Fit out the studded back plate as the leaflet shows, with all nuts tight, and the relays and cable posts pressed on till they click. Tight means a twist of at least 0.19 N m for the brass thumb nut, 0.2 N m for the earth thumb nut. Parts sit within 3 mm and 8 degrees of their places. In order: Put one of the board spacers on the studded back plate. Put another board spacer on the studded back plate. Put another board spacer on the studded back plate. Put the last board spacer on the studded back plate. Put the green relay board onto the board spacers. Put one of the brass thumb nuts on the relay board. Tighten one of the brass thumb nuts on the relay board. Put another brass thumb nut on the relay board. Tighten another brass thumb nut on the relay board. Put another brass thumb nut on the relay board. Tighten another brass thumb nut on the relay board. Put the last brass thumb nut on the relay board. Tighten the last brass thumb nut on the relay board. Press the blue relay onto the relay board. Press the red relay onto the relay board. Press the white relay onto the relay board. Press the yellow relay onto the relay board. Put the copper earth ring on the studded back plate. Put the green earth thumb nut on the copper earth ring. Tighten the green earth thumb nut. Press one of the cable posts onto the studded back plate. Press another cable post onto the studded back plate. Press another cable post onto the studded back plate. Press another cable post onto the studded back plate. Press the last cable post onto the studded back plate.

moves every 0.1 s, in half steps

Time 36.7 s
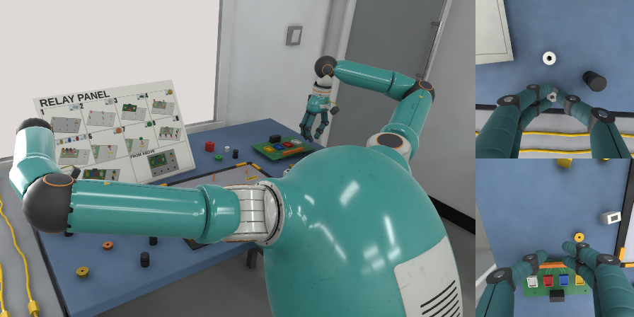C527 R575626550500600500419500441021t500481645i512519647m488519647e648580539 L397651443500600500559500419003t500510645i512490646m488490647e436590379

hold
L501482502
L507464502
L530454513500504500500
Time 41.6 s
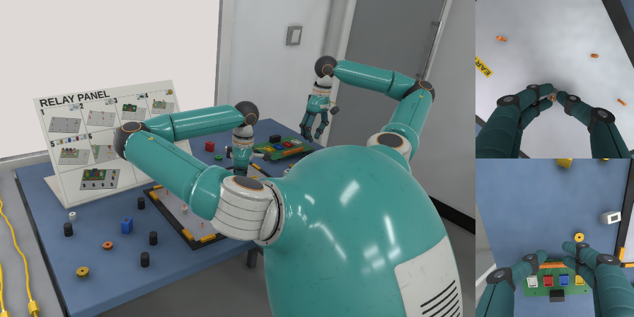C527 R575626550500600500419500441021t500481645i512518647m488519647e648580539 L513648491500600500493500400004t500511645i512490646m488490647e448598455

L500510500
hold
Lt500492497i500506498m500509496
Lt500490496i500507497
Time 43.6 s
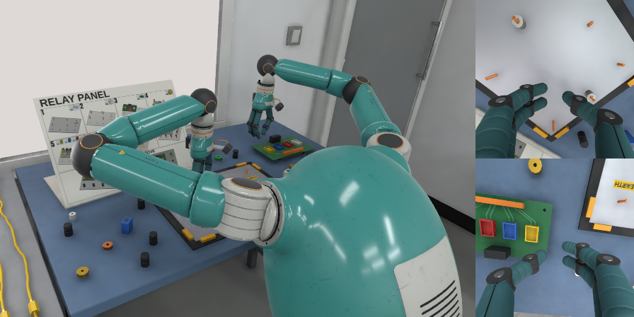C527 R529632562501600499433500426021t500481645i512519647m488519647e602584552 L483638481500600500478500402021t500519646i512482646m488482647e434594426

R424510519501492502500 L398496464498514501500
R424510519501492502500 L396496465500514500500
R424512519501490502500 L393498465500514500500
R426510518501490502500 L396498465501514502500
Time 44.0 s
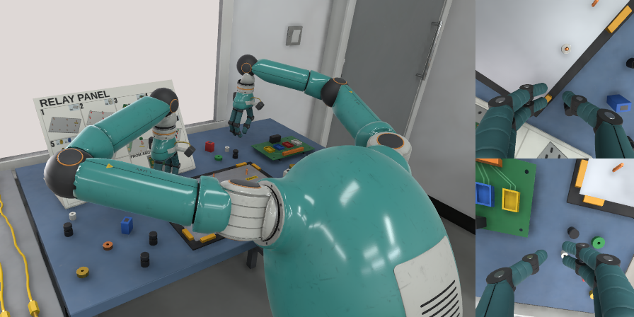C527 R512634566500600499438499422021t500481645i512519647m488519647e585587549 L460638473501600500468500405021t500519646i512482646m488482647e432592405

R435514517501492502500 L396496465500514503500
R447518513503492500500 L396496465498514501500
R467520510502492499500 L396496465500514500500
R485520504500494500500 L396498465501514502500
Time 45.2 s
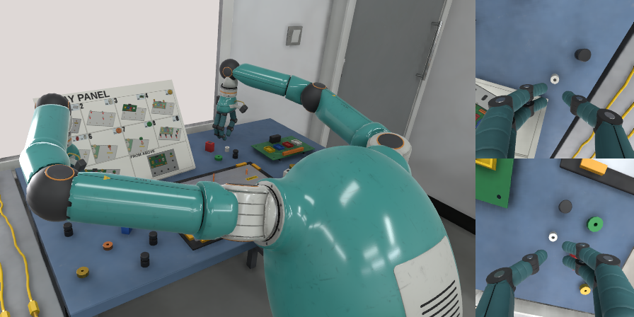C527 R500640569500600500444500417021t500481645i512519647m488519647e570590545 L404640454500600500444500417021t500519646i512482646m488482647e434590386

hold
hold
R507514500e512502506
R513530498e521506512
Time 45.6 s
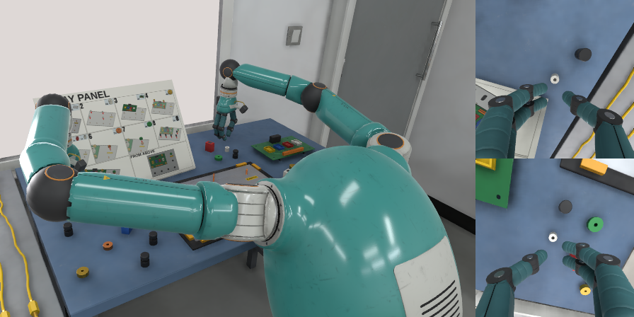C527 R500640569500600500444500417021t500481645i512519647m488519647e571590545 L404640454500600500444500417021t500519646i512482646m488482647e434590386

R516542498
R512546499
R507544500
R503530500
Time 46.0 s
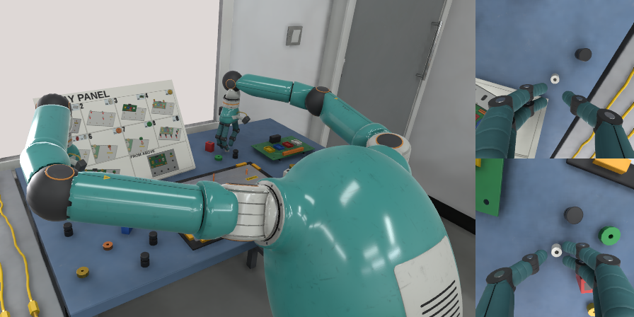C527 R503650569500600500444500417021t500481645i512519647m488519647e575594547 L404640454500600500444500417021t500519646i512482646m488482647e434590386

R500516500
hold
hold
Rt500504501i500494500m500494500
hold
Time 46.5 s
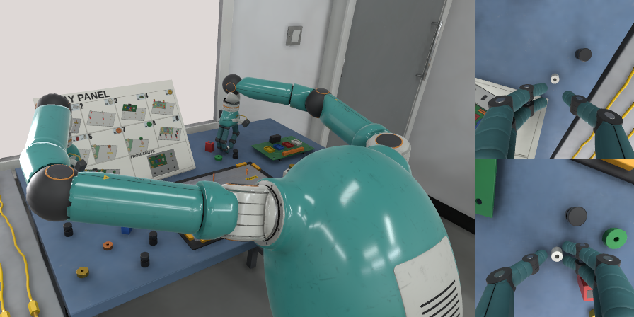C527 R503652569500600499444500417019t500481645i512518647m488518647e575595548 L404640454500600500444500417021t500519646i512482646m488482647e434590386

Rt500505500
Rt500506500i500494500m500494500
Rt500506500i500494500m500494500
Rt500506500i500494500m500494500
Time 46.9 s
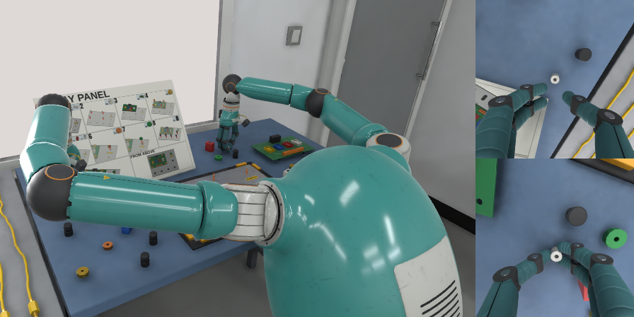C527 R503652569500600500444500417008t500486646i512512647m488512647e575595548 L404640454500600500444500417021t500519646i512482646m488482647e434590386

Rt500502499i500498499m500498499
Rt500506496i500495497m500495497
Rt500511495i500492496m500492496
Rt500513494i500491496m500490496
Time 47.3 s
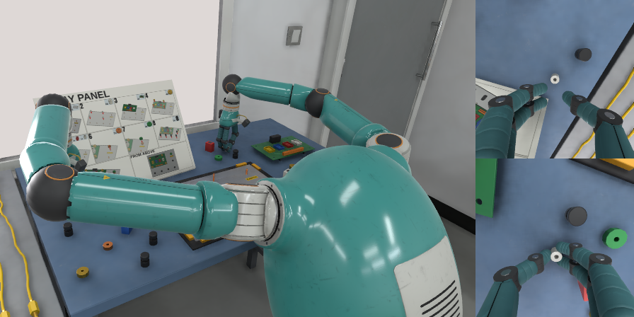C527 R503652569500600500444500417005t500488645i512510647m488510647e575595548 L404640454500600500444500417021t500519646i512482646m488482647e434590386

Rm500491496
Ri500491496
hold
hold
R500484500
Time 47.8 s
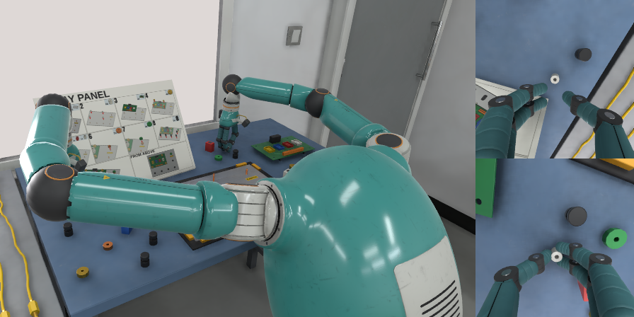C527 R503652569500600499444500417004t500489645i512509646m488510647e575595548 L404640454500600500444500417021t500519646i512482646m488482647e434590386

R499466496501500502500
R496452478
R493448455
R490458430e501470494 Le500502500
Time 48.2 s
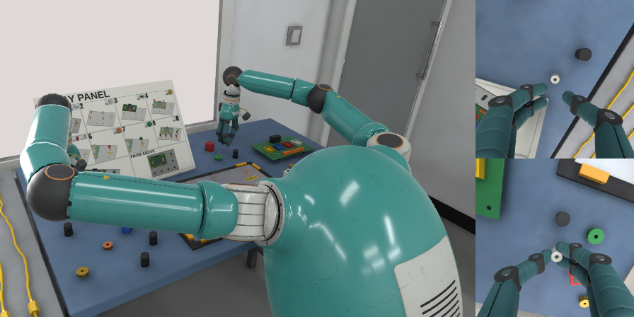C527 R503644565499600500444500417004t500489645i512509646m488510647e576591547 L404640454500600500444500417021t500519646i512482646m488482647e434590386

R487472412
R486484405
R485488404499500498500
R484490402
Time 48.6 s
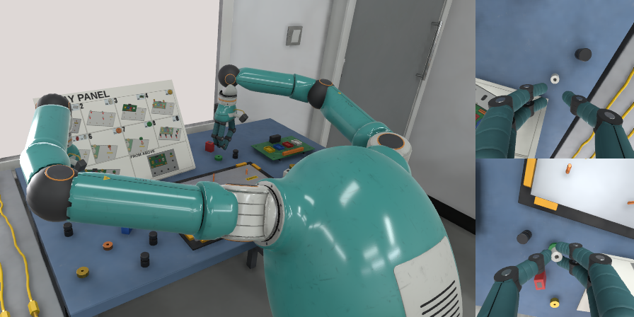C527 R499638544500600501444500417004t500489645i512509646m488509647e574587546 L404640454500600500444500417021t500519646i512482646m488482647e434590386

R484492402
R487494402e472488483
R485494404e466484478
R484496409
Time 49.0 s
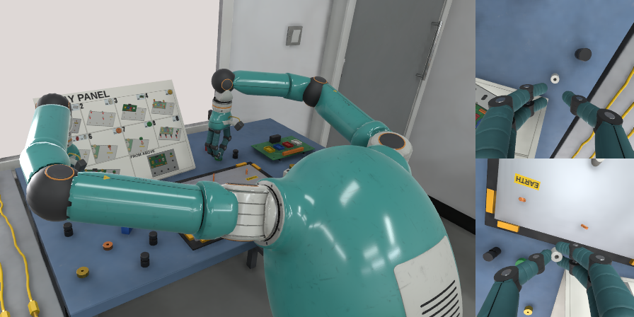C527 R496636522500600501444500417004t500489645i512509646m488509647e568584542 L404640454500600500444500417021t500519646i512482646m488482647e434590386

R487504420
R492512446500500500500
R495522474
R498516491
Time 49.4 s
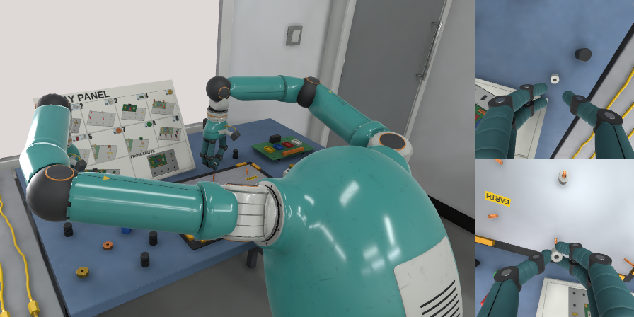C527 R494638510500600501444501417004t500489645i512509646m488509647e563585539 L404640454500600500444500417021t500519646i512482646m488482647e434590386

hold
R501500502
hold
hold
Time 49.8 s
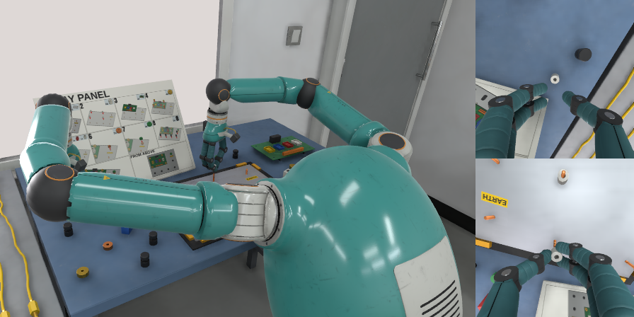C527 R494640509500600500444500417004t500489645i512509646m488509647e563585539 L404640454500600500444500417021t500519646i512482646m488482647e434590386

hold
R500502500
R503506500
R503510500
R503510500
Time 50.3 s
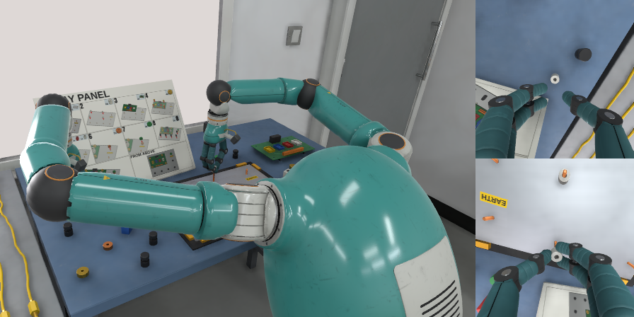C527 R494641510500600500444500417004t500489645i512509646m488509647e563586540 L404640454500600500444500417021t500519646i512482646m488482647e434590386

R502510499
R500512500
R500512500
R500510500
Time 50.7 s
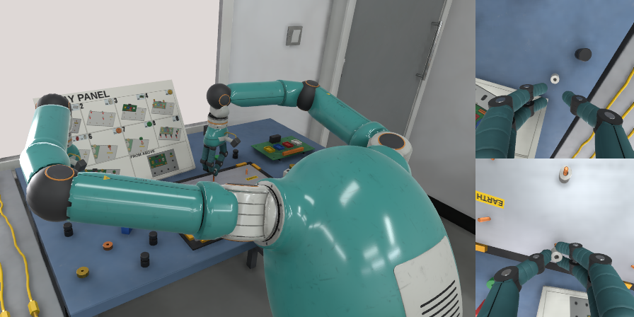C527 R494643509500600500444500417004t500489645i512509646m488509647e563587540 L404640454500600500444500417021t500519646i512482646m488482647e434590386

R500510500
R500510500
R500510500
R500512500
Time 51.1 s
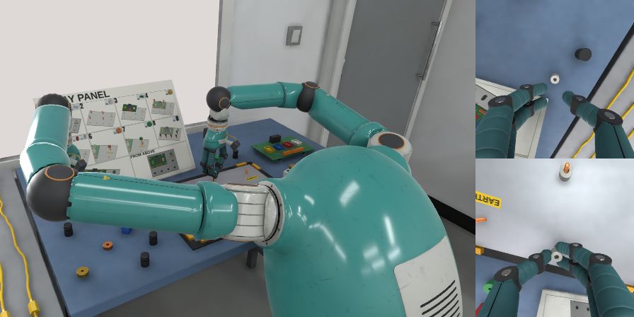C527 R494645509500600500444500417004t500489645i512509646m488509647e563589540 L404640454500600500444500417021t500519646i512482646m488482647e434590386

R500512500
R500510500
R500510500
R500510500
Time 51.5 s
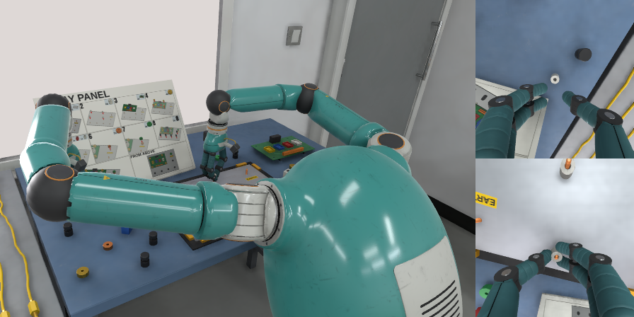C527 R494648509500600500444500417004t500489645i512509646m488509647e563590540 L404640454500600500444500417021t500519646i512482646m488482647e434590386

R500510500
R500510500
R500508500
hold
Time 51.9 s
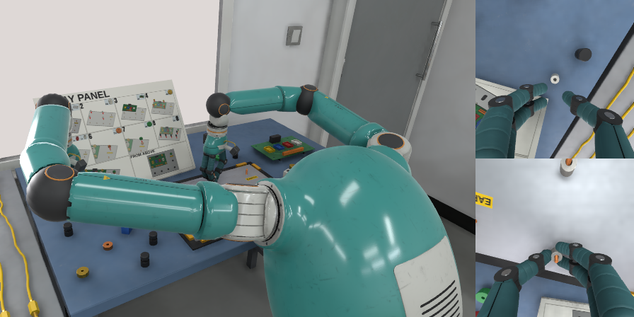C527 R494650509500600500444500417003t500489645i512509646m488509646e563591541 L404640454500600500444500417021t500519646i512482646m488482647e434590386

hold
R500502500t500506497i500496498m500495498 L504512495
Rt500501500i500499500m500499500 L509528488
Rt500498500i500501500m500501500 L509538488
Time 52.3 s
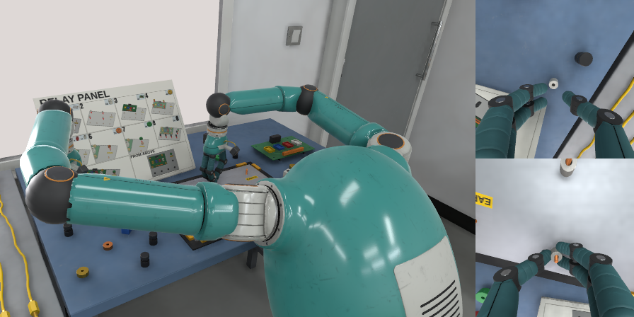C527 R494650509500600500444500417005t500488645i512510646m488510647e563591541 L405643453500600500444500417021t500519646i512482646m488482647e435590385

R500498500t500497500i500503500m500503500 L507542492
R498484501t500496500i500504500m500504500e500484497 L505538496
R501466502500502500500t500501500i500500499m500500499 L502528499t500495500i500503500m500504500
R510458510500514500500t500493500i500508500m500508500 L500514500i500504500m500505500
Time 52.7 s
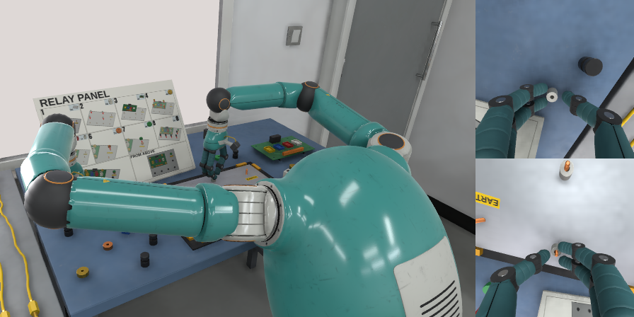C527 R494646510500600500444500417011t500485645i512513646m488513647e563588540 L406651452500600500444500417020t500519646i512482646m488482646e435591383

R520460523500528500500t500485500i500516500m500516500 Lt500495500
R542468546500544500500t500476500i500524500m500524500 Lt500495500i500504500m500505500
R562478569500556500500t500473500i500528500m500528500 Lt500495500i500504500m500505500
R572488579498562501500t500472500i500529500m500529500e588488537 Lt500495500i500504500m500505500
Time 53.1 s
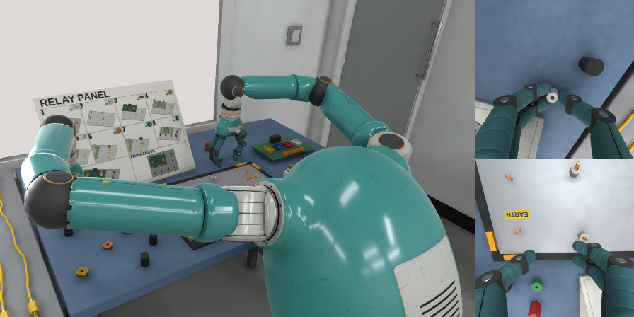C527 R505639522499600501417500444061t500460646i512538647m488538647e574585545 L406652452500600500444500417008t500512646i512487646m488488647e435591383

R573490580497562500500t500473500i500529500m500529500e588490531 Lt500499500i500504500m500505500
R571490581499562498500t500472499i500524500m500526499e585490523 Lt500496498i500502499m500502499
R571492581500562500500t500480500i500518500m500518500 Lt500492496i500505498m500505497
R573492580500564500500i500513500m500513500 Lt500487494i500507497m500507496
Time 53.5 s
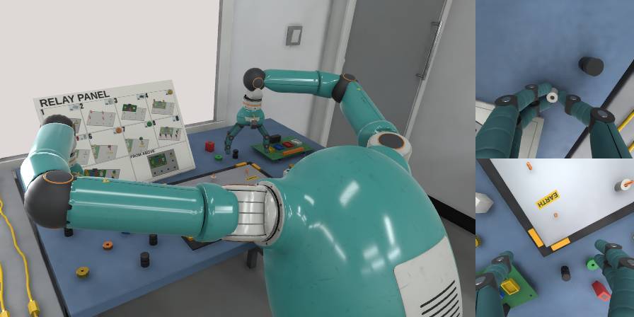C527 R519637537499600500401499483117t500431646i512565647m488566647e594583551 L406652452500600500444500417006t500511646i512488646m488490647e435591383

R573492580499564498500t500494500i500509500m500508500 Lm500508496
R571490581499562498500t500496499 Li500509497m500509497
R571490581500560500500t500498500e569492498
R574492582500562500500t500499500i500501500m500501500e566492495 Li500509496
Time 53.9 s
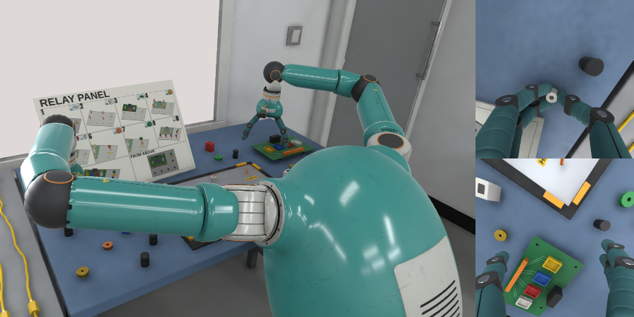C527 R537635558499600500407499536126t500425646i512574647m488574647e611582551 L406652452500600500444500417004t500510645i512488646m488490646e435591383

R573492580500562500500e558496494
R569496578500562500500e552500493
R563500570502560499500e542502493
R545512549502548499500e525504496
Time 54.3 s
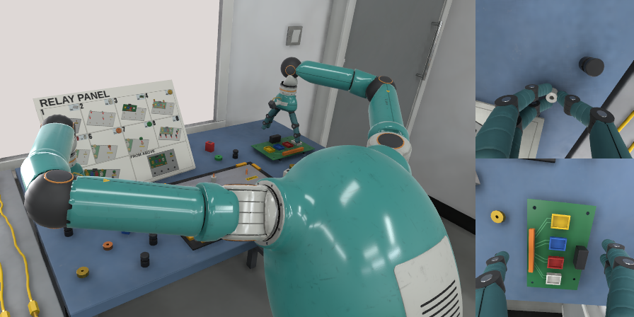C527 R552634574500600500433500574126t500424646i512575647m488574647e623582550 L406652452500600500444500417004t500510645i512488646m488490647e435591383

R524520529500534500500
R510514513500518500500
hold
hold
hold
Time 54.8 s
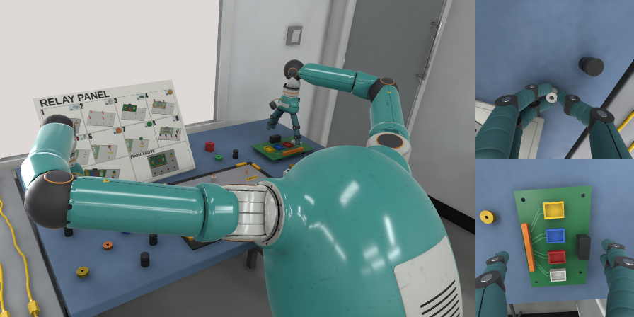C527 R554637576500600500442500582126t500424646i512575647m488574647e625583550 L406652452500600500444500417004t500510645i512488646m488490647e435591383

R500500500500500500500
L500492500
L502474499
L513458508
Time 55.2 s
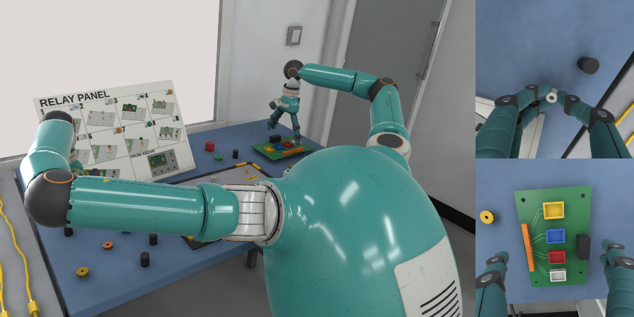C527 R554637576500600500442500582126t500424646i512575647m488574647e625583550 L407648452500600500444500417004t500510645i512488646m488490647e435591383

L536448521500498500500
L558454537500496500500
L575468546500494500500
L584482552500492500500
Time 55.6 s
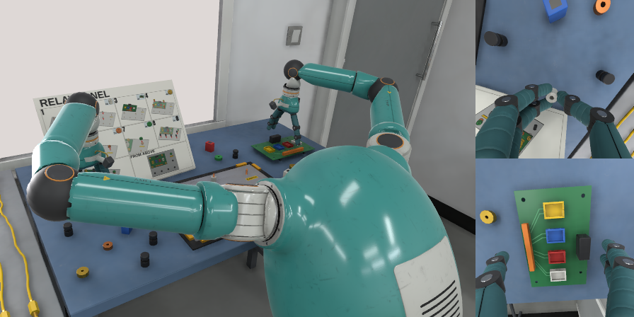C527 R554637576500600500442500582126t500424646i512575647m488574647e625583550 L418640459500600500446500416004t500510645i512488646m488490647e434590387

L587488552500492500500
L587490552499492498500e490506553
L588490554499492498500e491506557
L588492554500492500500e492510566
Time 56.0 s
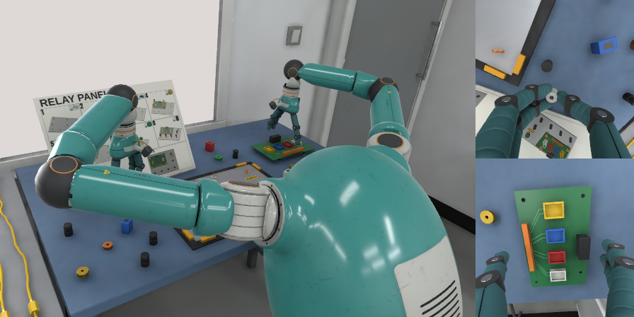C527 R554637576500600500442500582126t500424646i512575647m488574647e625583550 L440637472499600500452499412004t500510645i512488646m488490647e432592398

L588494554500492500500e495512569
L584494552500492497500e500506573
L580498550500492497500
L562508539500494500500
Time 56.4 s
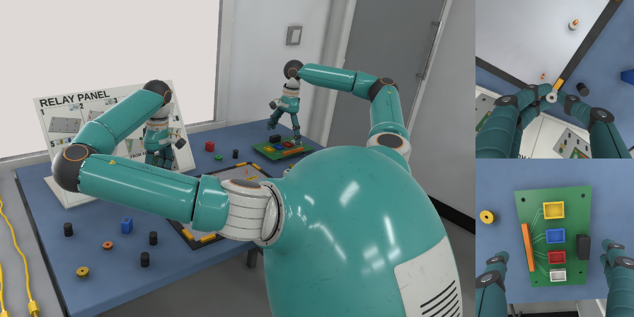C527 R554637576500600500442500582126t500424646i512575647m488574647e625583550 L458636483500600500457500410004t500510645i512488646m488490647e432594414

L536520521500496500500
L514520509
hold
hold
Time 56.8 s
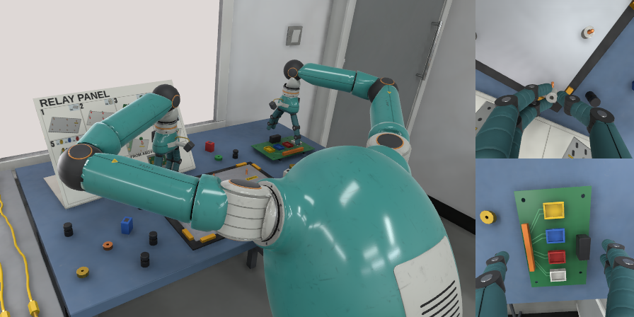C527 R554637576500600500442500582126t500424646i512575647m488574647e625583550 L461639485500600500459500409004t500510645i512488646m488490647e432596418

R500500500
hold
L500504500
L501508502
L503510500
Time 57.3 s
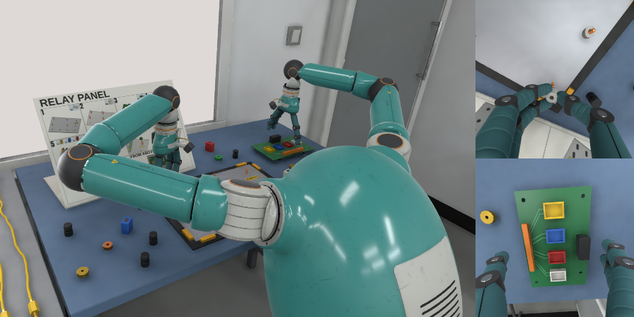C527 R554637576500600500442500582126t500424646i512575647m488574647e625583550 L461640485500600500459500409004t500510645i512488646m488490647e432596418

L503510500
L500510500
L500510500
L500510500
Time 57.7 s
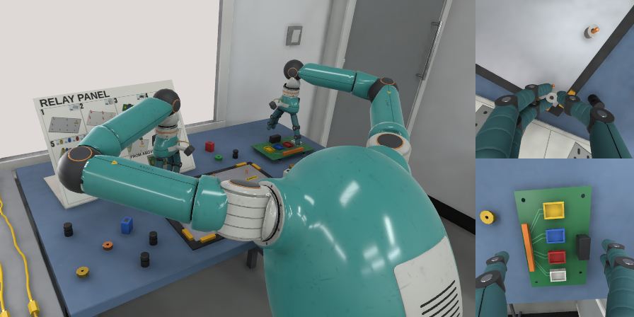C527 R554637576500600500442500582126t500424646i512575647m488574647e625583550 L462642485500600500459500409004t500510645i512488646m488490647e432597418

L500512500
L500512500t500490496m500509496
L500512500
L500510500
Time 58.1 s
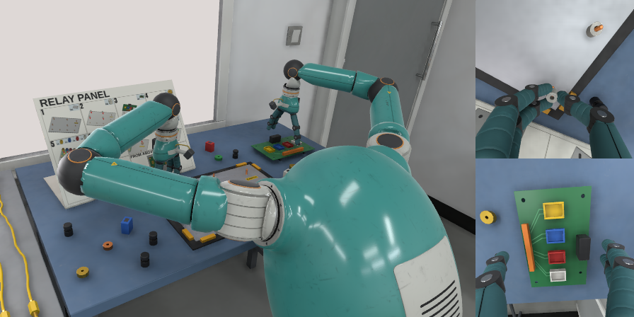C527 R554637576500600500442500582126t500424646i512575647m488574647e625583550 L461645485500600500459500409004t500510645i512488646m488490646e432598418

L500510500
L500510500
L500510500
L500510500
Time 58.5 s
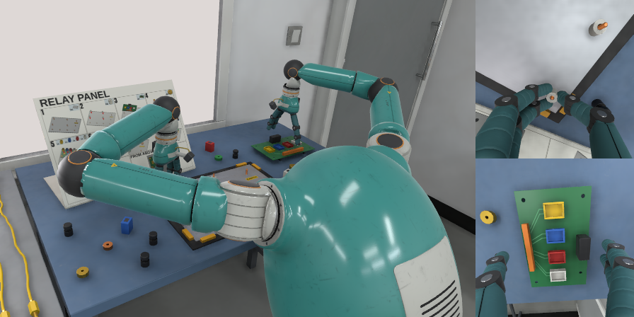C527 R554637576500600500442500582126t500424646i512575647m488574647e625583550 L461647485500600500459500409004t500510645i512489646m488490646e432599418

L500510500
L500510500
L500512500
hold
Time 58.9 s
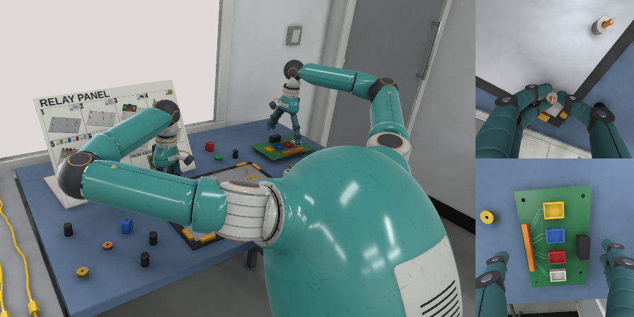C527 R554637576500600500442500582126t500424646i512575647m488574647e625583550 L461650485500600500459500409004t500510645i512488646m488490646e432600418

L500504500
hold
L500500500
hold
R502506503 Lt500495498i500504499m500504498
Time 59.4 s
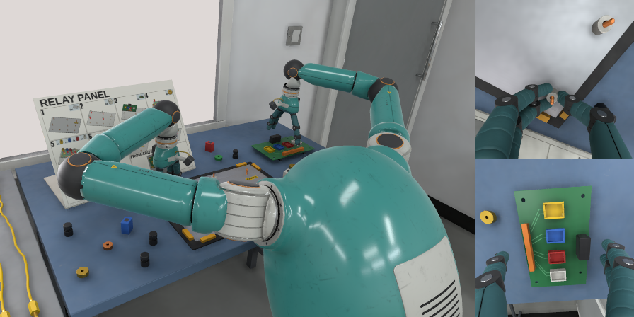C527 R554637576500600500442500582126t500424646i512575647m488574647e625583550 L461650485500600500459500409004t500510645i512489646m488491646e432600418

R508518511500496500500 Lt500499500i500501500m500501500
R510530513 Lt500501500i500498500m500499500
R505538506 Lt500503500i500497500m500497500
R501538502 L500492500t500504500i500496500m500496500
